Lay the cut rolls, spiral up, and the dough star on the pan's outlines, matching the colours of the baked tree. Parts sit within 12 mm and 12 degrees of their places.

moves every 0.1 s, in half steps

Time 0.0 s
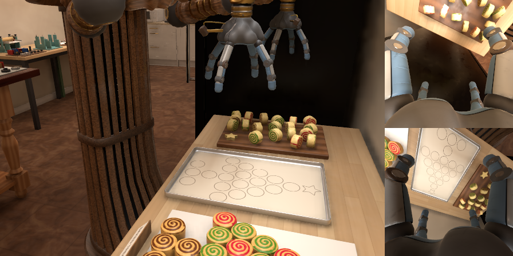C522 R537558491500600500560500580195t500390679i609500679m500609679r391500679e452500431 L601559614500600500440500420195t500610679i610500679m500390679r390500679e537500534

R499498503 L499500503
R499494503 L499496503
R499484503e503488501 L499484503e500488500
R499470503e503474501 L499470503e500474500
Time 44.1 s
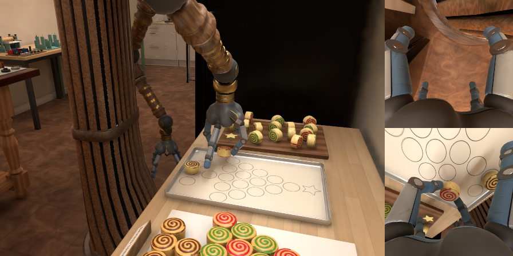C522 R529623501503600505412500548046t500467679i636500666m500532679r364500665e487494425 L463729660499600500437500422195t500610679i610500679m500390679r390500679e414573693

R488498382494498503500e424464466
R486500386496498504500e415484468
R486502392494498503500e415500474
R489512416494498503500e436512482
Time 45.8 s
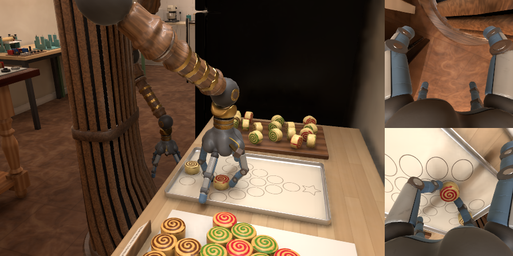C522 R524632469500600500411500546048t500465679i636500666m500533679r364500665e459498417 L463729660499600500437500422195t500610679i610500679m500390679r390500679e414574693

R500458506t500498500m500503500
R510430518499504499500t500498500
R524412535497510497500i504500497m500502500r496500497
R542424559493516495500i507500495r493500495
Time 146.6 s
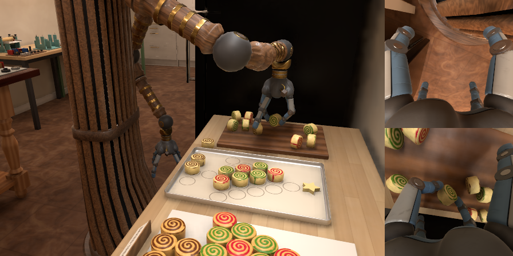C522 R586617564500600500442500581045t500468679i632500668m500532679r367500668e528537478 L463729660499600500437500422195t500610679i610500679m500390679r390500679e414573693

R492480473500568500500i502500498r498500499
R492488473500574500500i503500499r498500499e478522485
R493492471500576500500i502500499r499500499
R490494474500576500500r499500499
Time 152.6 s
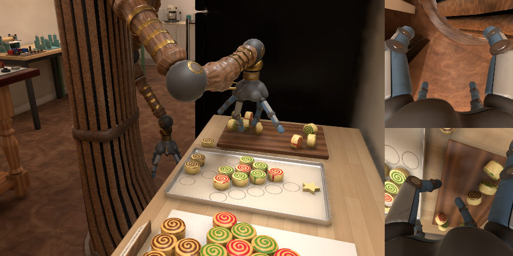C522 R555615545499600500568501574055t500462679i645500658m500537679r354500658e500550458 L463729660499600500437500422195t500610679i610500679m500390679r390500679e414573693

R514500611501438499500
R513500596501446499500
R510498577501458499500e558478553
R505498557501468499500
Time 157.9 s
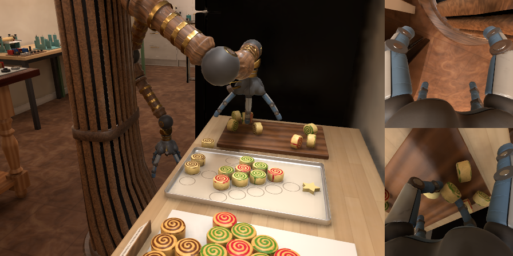C522 R559619572500600500510500599046t500467679i632500668m500533679r369500669e521545476 L463729660499600500437500422195t500610679i610500679m500390679r390500679e414573693

R484472458500440500500
R479484449501430501500i501500499r497500499e499448448
R477492448501426501500i501500499r498500499e497446449
R476496446500424500500r499500499e493448450
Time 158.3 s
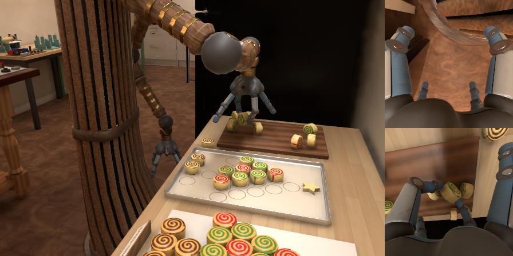C522 R555616561500600501457500590046t500468679i633500667m500533679r366500667e521534465 L463729660499600500437500422195t500610679i610500679m500390679r390500679e414573693

R476500443499424501500i502500499r496500496e488452451
R471510435499424501500e483450448
R466520429500430500500e473452443
R460538423500454500500
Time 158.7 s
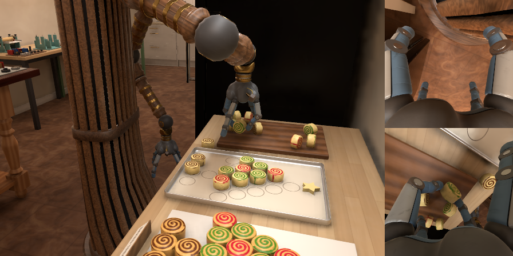C522 R548619547500600500416500554046t500468679i635500666m500533679r367500668e516523453 L463729660499600500437500422195t500610679i610500679m500390679r390500679e414573693

R456550421500478500500
R459542430
R464526439
R468516446499500501500
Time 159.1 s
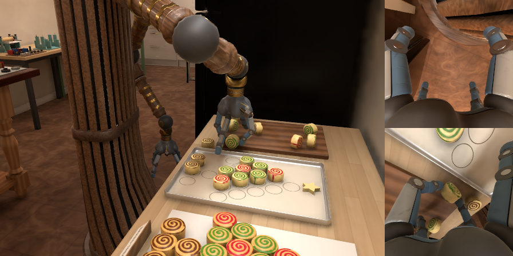C522 R540628531500600500413500549046t500468679i635500666m500533679r367500668e504523442 L463729660499600500437500422195t500610679i610500679m500390679r390500679e414573693

R471510453
R471500453
R472486447500502500500
R473462446500508500500
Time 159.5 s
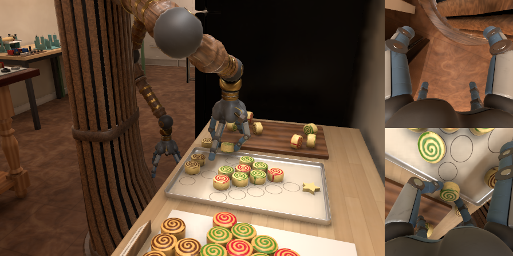C522 R533627520500600500413500550046t500468678i635500666m500533679r367500668e494518434 L463729660499600500437500422195t500610679i610500679m500390679r390500679e414573693

R478444445500518500500
R491454430499542501500
R500474416499568501500
R508490413500580500500
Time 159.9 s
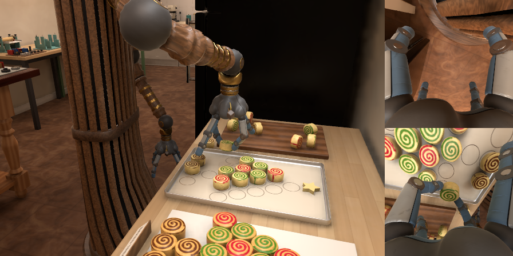C522 R532618503500600500439500580046t500468678i635500666m500533679r367500668e478513425 L463729660499600500437500422195t500610679i610500679m500390679r390500679e414573693

R509498411500580500500
R509500411500580500500
R508500413499582501500
R509498414499582501500
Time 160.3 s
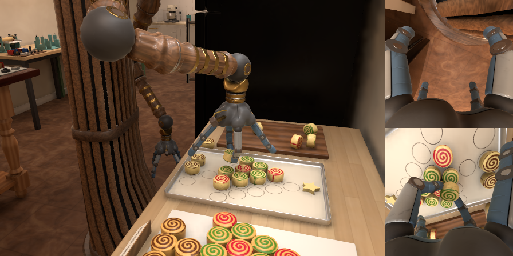C522 R534619483499600501499499600046t500468678i635500666m500533679r367500668e459517421 L463729660499600500437500422195t500610679i610500679m500390679r390500679e414573693

R509498414499580499500
R508502413499580499500
R506504414499580501500
R507514421499576501500
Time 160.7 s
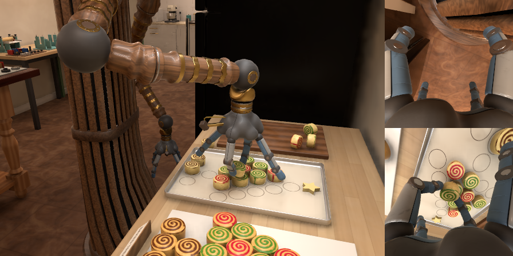C522 R537620461499600501564500577046t500468678i635500666m500533679r367500668e444526422 L463729660499600500437500422195t500610679i610500679m500390679r390500679e414573693

R507524430497566500500e471528510
R504538453499544499500e485526511
R501548480499520499500
R494542503
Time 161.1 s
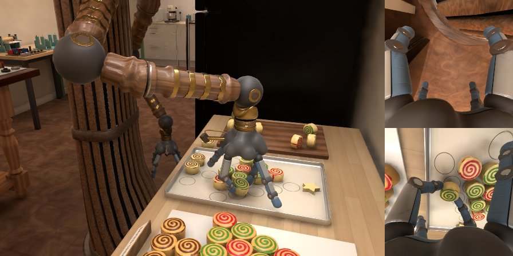C522 R537629454500600501579500562046t500468678i635500666m500533679r367500668e442530424 L463729660499600500437500422195t500610679i610500679m500390679r390500679e414573693

R491528514
R489516515499500499500
R491508511
R494504505
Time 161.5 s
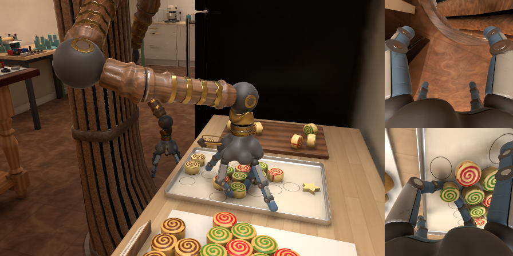C522 R535633456500600501579499562046t500468678i635500666m500533679r367500668e440533425 L463729660499600500437500422195t500610679i610500679m500390679r390500679e414573693

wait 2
R498498504t500501500m500497499r495500496
R498496504m500499500r498500499
Rt500499500m500501500r499500500
R500492503m500502500
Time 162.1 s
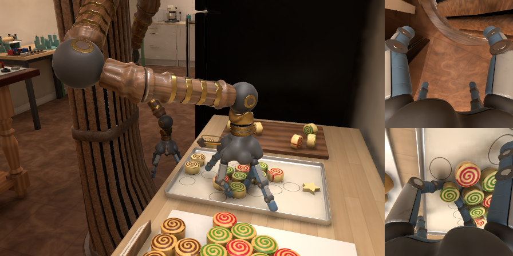C522 R535633457500600501579499562047t500467679i635500666m500534679r366500667e440533425 L463729660499600500437500422195t500610679i610500679m500390679r390500679e414573693

R500476503t500498500m500502500
R503458506t500497500m500503500
R516436521499498501500t500498500m500502500
R534424544499496501500i504500497r494500496
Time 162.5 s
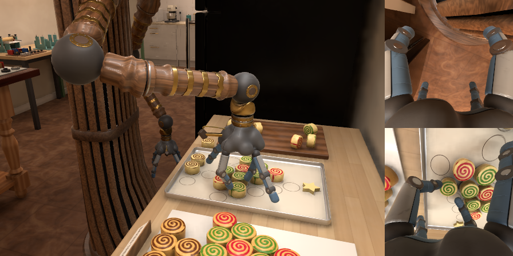C522 R537624458500600500578500562053t500464679i635500666m500536679r367500668e442530424 L463729660499600500437500422195t500610679i610500679m500390679r390500679e414573693

R556440568499496499500t500499500i507500494r493500494
R572466586499494499500i508500493r490500492e597500510
R578486594499492499500i507500494r491500493
R581494594499492499500i505500496
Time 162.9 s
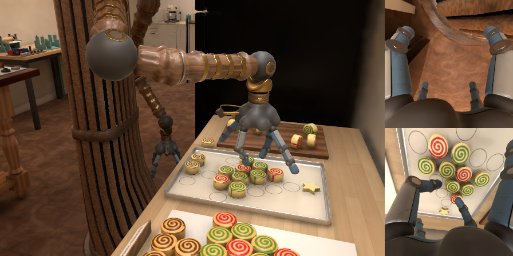C522 R552615476501600499575500566054t500463679i643500660m500537679r357500660e462529426 L463729660499600500437500422195t500610679i610500679m500390679r390500679e414574693

R578498594497494497500r497500497
R577498595497494497500i501500499e607512544
R577498595497494497500r497500497e606506550
R577498595497492497500r496500496e603506555
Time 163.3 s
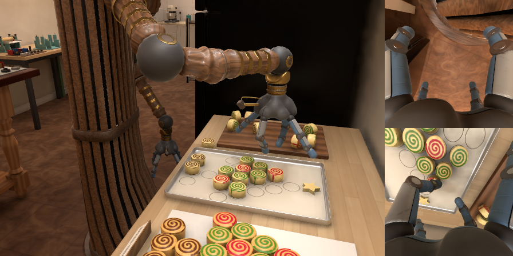C522 R570615496501600497572501569054t500463679i645500658m500537679r357500660e487532436 L463729660499600500437500422195t500610679i610500679m500390679r390500679e414573693

R576498593499492496500e597504561
R577498592499494496500e593500565
R573498588499494496500
R566498580499494496500
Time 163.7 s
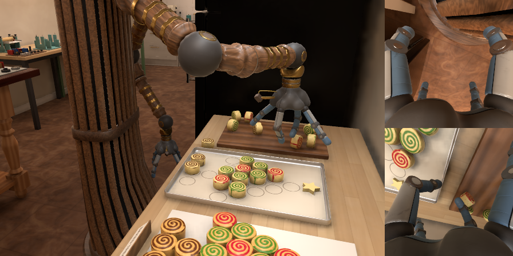C522 R588615516503600496569501573054t500463679i646500658m500537679r357500660e508532451 L463729660499600500437500422195t500610679i610500679m500390679r390500679e414573693

R556498565499494496500
R544498552
R533496537500496497500e535492536
R524496527e526492525
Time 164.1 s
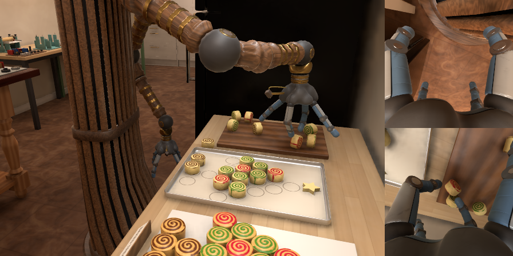C522 R598615529504600495566501575054t500463679i646500658m500537679r357500660e520532462 L463729660499600500437500422195t500610679i610500679m500390679r390500679e414573693

R515498516e515496516
R505500509
R501498504
hold
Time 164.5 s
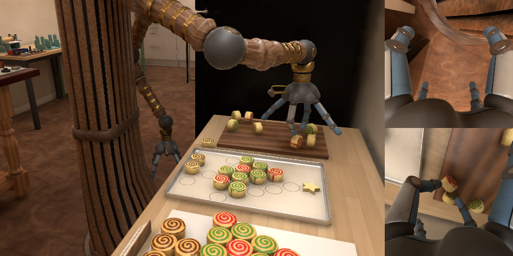C522 R601615532504600495566501575054t500463679i646500658m500537679r357500660e522531465 L463729660499600500437500422195t500610679i610500679m500390679r390500679e414573693

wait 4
R499498499
hold
hold
hold
R499512499t500498500m500502500
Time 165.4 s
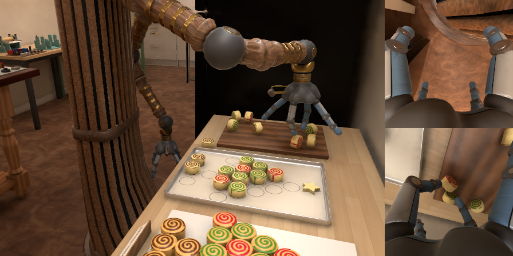C522 R601615531505600496566500575054t500463679i646500658m500537679r357500660e522531464 L463729660499600500437500422195t500610679i610500679m500390679r390500679e414573693

R499528496499502499500
R499538496
R500542497
R499536499
